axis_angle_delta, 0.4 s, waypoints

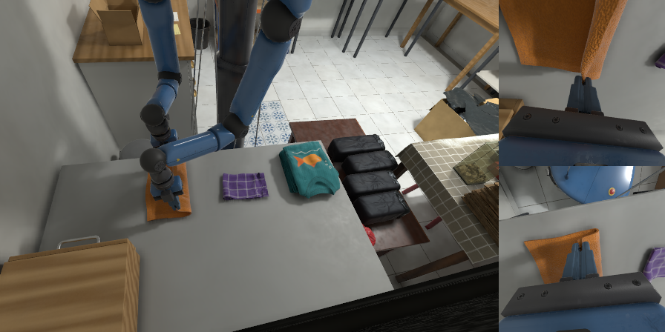R 318 -69 72, -7 13 -99, -59 80 14, 5. L 506 67 74, 7 23 -97, -60 79 15, 4. Base. Camera 810 394 900, -57 -15 -81, -39 92 10

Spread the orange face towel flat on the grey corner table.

right position: 3.0 -4.1 -2.2; rotation: 0.93 0.37 0.00 6.0; gripper: 0.5
left position: 3.0 -4.1 -2.3; rotation: 0.81 0.57 0.13 4.3; gripper: 0.4
base: 0.0 0.0 0.0
